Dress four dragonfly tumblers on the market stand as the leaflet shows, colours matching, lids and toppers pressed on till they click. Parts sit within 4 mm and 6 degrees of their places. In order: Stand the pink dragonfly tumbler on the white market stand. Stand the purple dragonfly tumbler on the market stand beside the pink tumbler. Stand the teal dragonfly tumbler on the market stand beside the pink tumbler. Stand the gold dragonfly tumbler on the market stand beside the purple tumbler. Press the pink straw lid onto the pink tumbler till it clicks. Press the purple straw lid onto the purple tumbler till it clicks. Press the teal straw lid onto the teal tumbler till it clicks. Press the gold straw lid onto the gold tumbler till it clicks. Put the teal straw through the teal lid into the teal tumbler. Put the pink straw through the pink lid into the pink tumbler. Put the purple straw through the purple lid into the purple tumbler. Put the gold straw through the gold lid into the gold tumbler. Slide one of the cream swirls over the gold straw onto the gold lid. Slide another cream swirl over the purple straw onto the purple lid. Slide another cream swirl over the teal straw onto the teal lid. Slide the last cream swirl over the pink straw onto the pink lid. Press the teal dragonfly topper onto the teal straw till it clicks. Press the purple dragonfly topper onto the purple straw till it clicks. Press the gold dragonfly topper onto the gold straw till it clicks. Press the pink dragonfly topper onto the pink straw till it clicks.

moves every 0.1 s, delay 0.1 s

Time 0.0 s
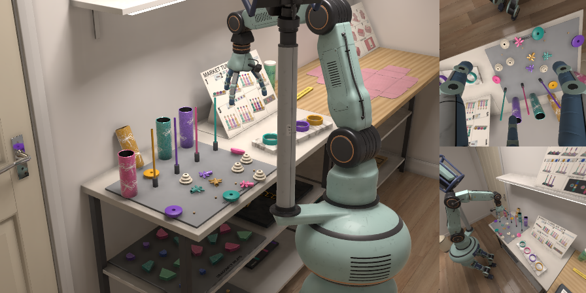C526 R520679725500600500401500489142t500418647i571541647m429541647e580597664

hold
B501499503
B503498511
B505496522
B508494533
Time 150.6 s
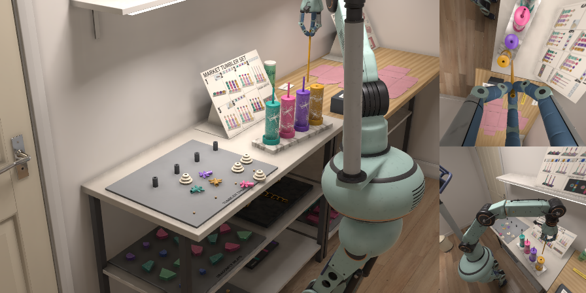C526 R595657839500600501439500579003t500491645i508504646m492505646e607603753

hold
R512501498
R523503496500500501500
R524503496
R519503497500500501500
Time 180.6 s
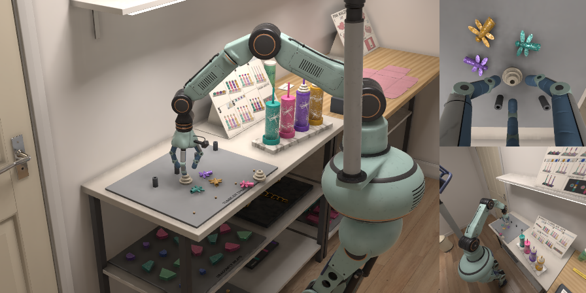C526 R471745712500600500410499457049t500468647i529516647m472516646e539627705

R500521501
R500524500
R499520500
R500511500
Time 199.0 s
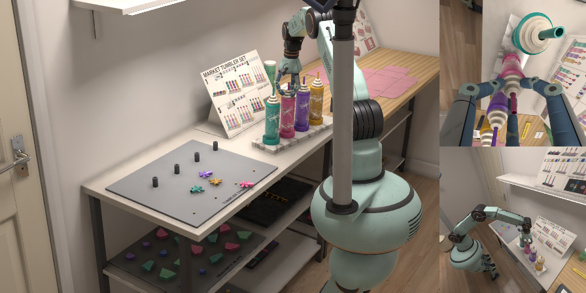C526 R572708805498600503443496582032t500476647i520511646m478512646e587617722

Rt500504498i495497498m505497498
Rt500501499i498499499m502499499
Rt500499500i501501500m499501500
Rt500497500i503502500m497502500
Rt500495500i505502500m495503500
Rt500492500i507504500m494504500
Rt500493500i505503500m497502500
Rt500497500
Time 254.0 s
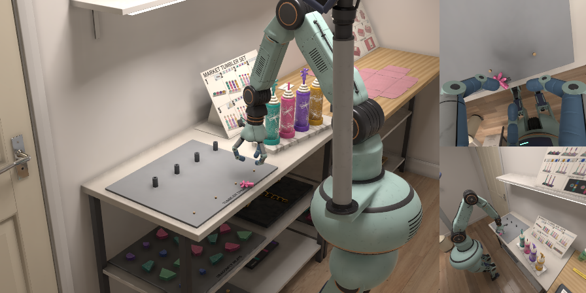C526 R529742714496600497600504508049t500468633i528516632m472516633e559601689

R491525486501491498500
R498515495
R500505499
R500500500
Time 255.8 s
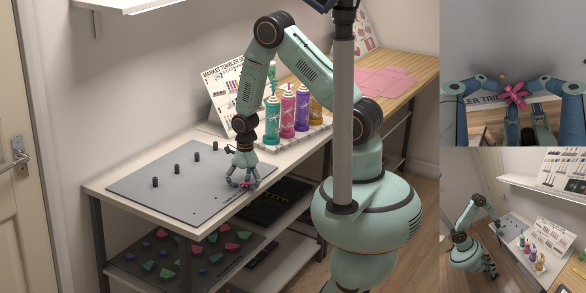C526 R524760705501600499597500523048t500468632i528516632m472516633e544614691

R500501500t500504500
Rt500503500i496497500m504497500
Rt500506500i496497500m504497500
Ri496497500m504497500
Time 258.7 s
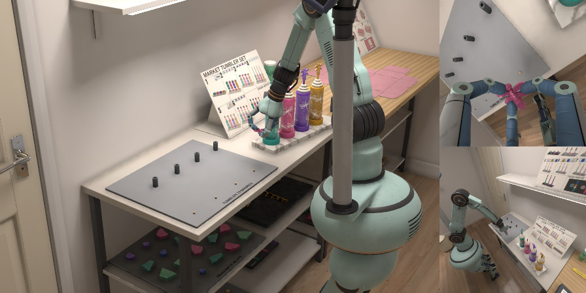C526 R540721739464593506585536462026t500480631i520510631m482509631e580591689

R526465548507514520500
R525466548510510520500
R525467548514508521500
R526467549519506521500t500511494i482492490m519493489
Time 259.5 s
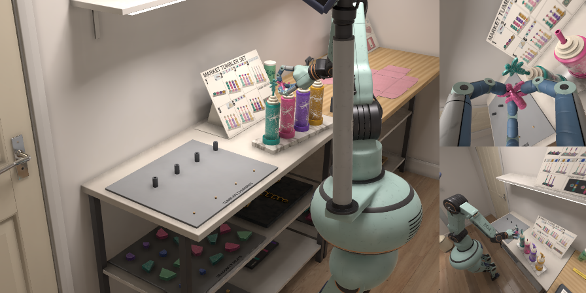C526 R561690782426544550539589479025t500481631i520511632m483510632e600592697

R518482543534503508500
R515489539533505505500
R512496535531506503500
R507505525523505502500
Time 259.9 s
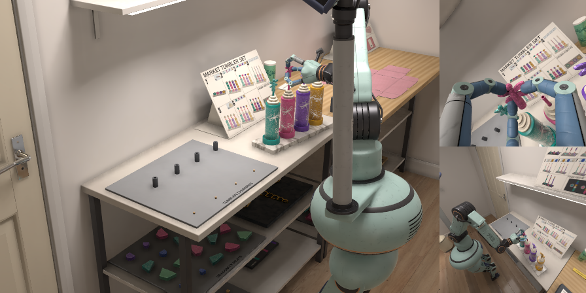C526 R569682800426508567530593522025t500481631i520511632m483510632e605602711

R503513514514503501500
R500512506507501501500
hold
R499502500
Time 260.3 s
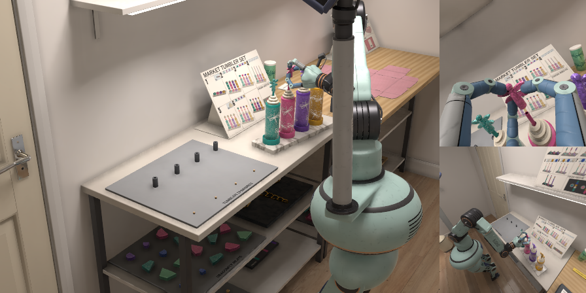C526 R571685806428494570530587538025t500481631i520511632m483510632e606612721

Ri480492488m520491487
hold
hold
R498504500499500500500
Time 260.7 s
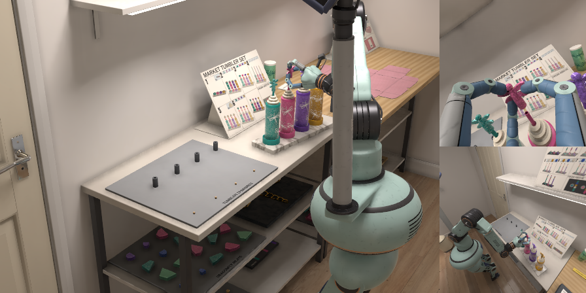C526 R571686806428494570530587538025t500481631i520511632m482510632e606613721

R496508500498501501500
R497510501
R498510500
R499509500
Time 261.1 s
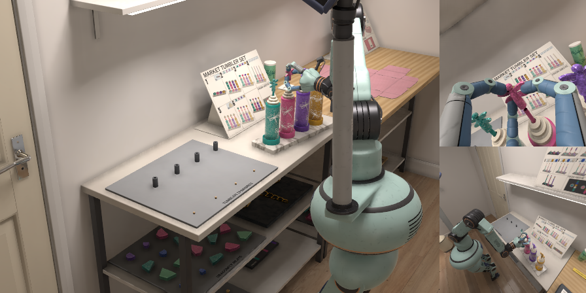C526 R570689806429494570529588537025t500481631i520511632m482510632e606615723

R500508500
R500508500
R500507500
R500505500
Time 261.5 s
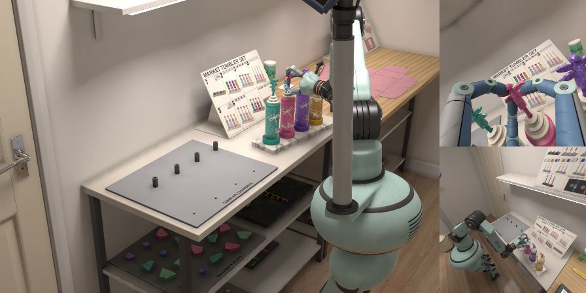C526 R570692806429494570529588537025t500481631i520511632m482510632e606617725

hold
hold
hold
R500502500
R500505500
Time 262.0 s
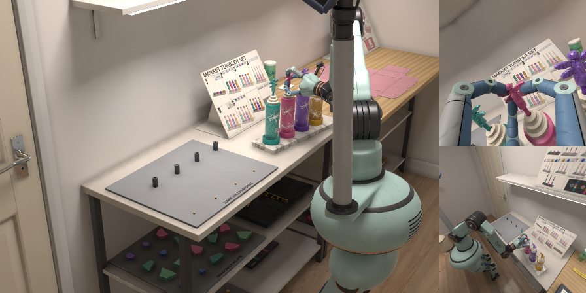C526 R570693806429494570529588537025t500481631i520511632m482510632e606618725

R500509500498499501500
R500511500497499502500
R500510500498500501500
R500509500t500514492i480492488m518492487
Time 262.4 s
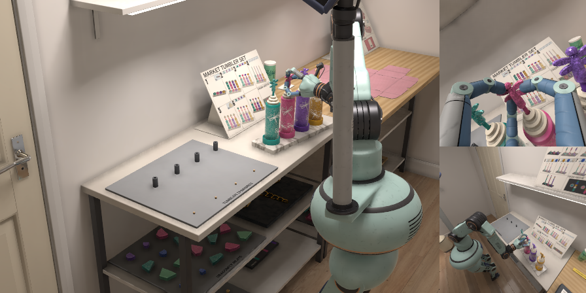C526 R570695806429494570528589536025t500479632i521508632m483507632e606620726

hold
hold
R499502500500500499500t500513493i482495490m516494489
R499496500501500498500t500511494i485497492m513496491
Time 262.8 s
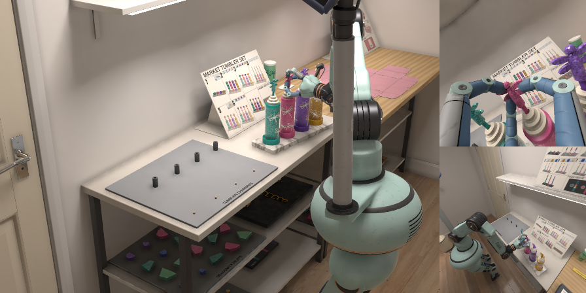C526 R570695806429494570527589536025t500478633i521506631m483506632e606620727

R500487500t500509495i487497494m511497493
R500479499t500507497i489497496m510496494
R500484499t500505498i491496496m510496495
Ri491496496m509497495
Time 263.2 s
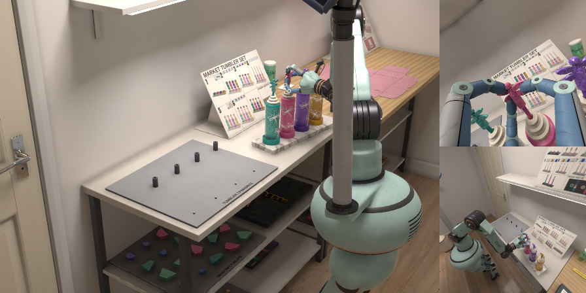C526 R570690806429495570529589536026t500479632i521509632m482508633e606616724

Rt500504498i492496496m508497495
Ri492497496
Rm508498496
Rt500504498
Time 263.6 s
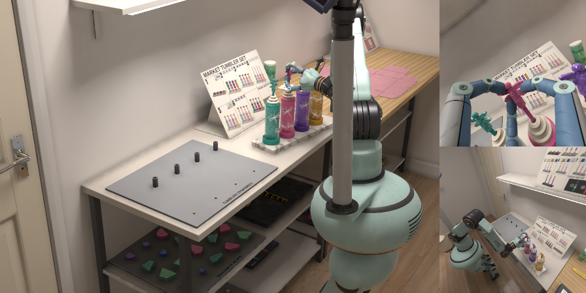C526 R570689806429495570529589536027t500479633i521509633m482508633e606615723

Ri493497496m507498496
R500503500
R501507500501499501500
R501510500501498501500
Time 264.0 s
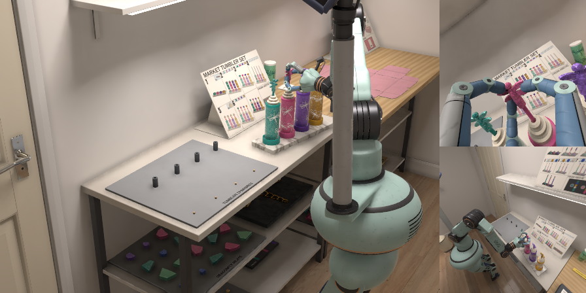C526 R570689806429495570529589536027t500479633i521510633m482509633e606615723

R501511500t500503499
R501509500
R500508500
R500506500
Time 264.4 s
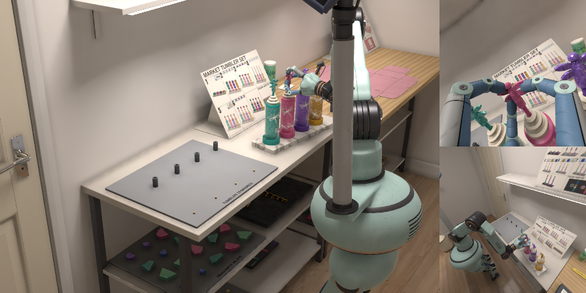C526 R570693806427493569528588538027t500478633i521510633m482509633e607619726

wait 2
Ri494497497m506499497
Rt500501499i497499499m503500499
Rt500499500i501500500m499500500
Rt500497500i502501500m498501500
Rt500495500i504503500m496503500
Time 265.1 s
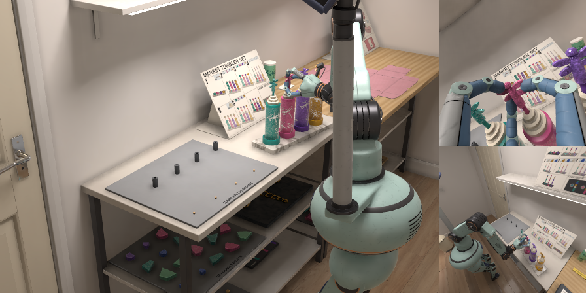C526 R570694806428493569528588538030t500477633i523510633m481508633e607620727

Rt500488502i511508505m487509503
Ri511510506m488510503
Rt500494501i505505502m492506502
Rt500499500i499501499m498502501
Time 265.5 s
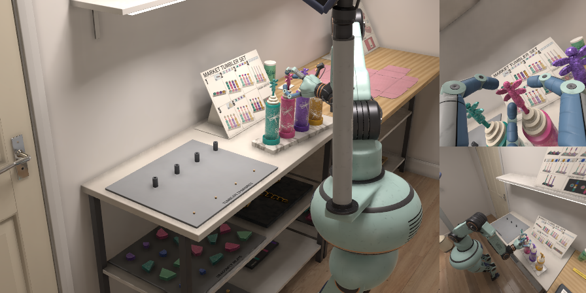C526 R570695806428493569528588538055t500466635i533518638m470517636e607620727

hold
Rm501500500
Rt500499501
hold
R500500499
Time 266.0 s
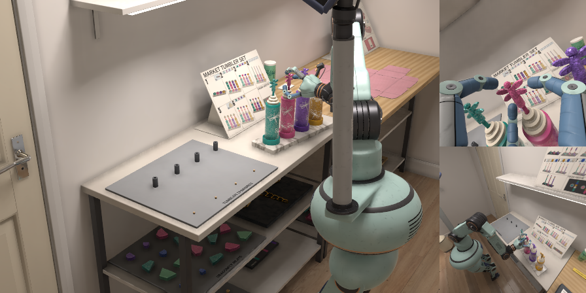C526 R570695806428493569528588538054t500465636i531517636m469518636e607620727

R507500493
R516499484499500500500t500499502i503502504m497502504
R525491475494499497500t500487510i510506509m490506509
R531481468488498493500t500484510i514509510m485508510
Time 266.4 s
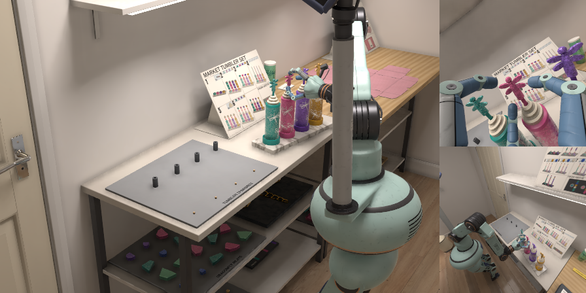C526 R573695803428494569528589537056t500464637i532518637m469518637e609619726

R530474468486499489500i511506506m489506506
R526472471486500487500
R519476479489500488500
R513483486493500490500t500499500
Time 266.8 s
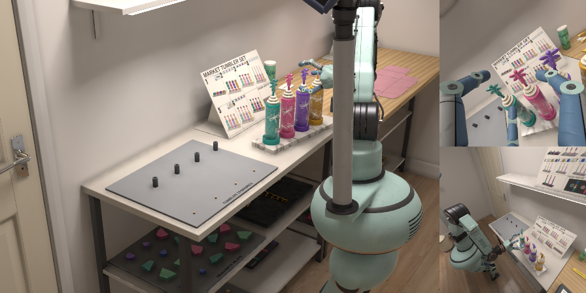C526 R587684788428520567542589519088t500449647i545526647m455526647e614600707

R507492493t500499500
R502497498t500499500
hold
hold
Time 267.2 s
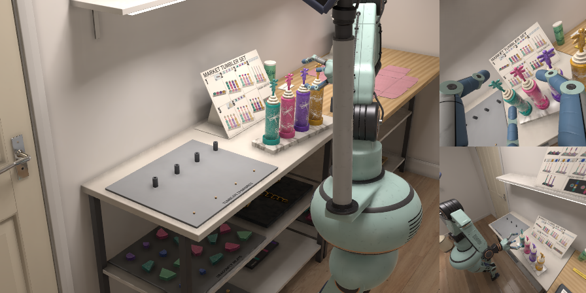C526 R590681786430527566548586515089t500448647i546526647m455526647e613593698

R500500500500500499500
hold
hold
hold
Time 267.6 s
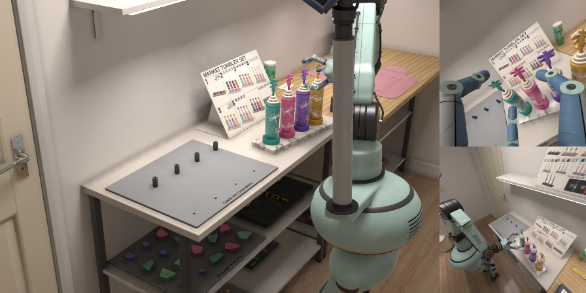C526 R590681786430528566549586515089t500447647i546526647m455526647e613593698

hold
hold
hold
hold
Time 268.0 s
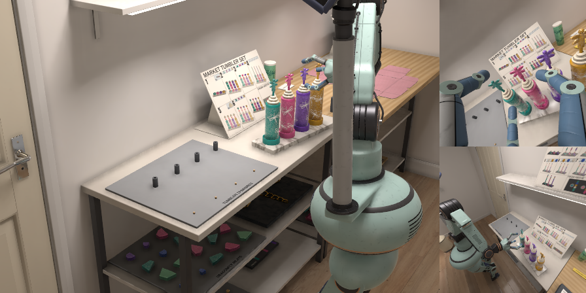C526 R590681786430528566549586515089t500447647i546526647m455526647e613593698

hold
hold
hold
hold
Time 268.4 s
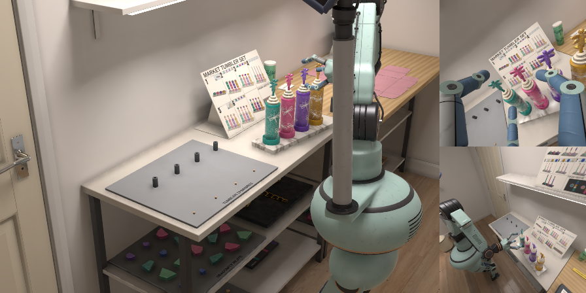C526 R590681786430528566549586515089t500447647i546526647m455526647e613593698

done
